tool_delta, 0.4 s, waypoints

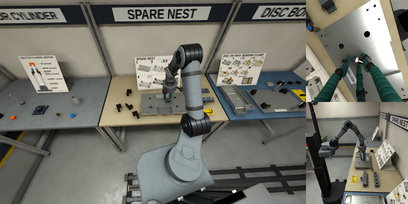R 130 711 595, 6 99 8, 36 5 -93, 40. Base. Head -17 52. Camera 786, 0 78 62, 100 0 0

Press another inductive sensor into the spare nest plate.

R499500504500500500460 B500500500
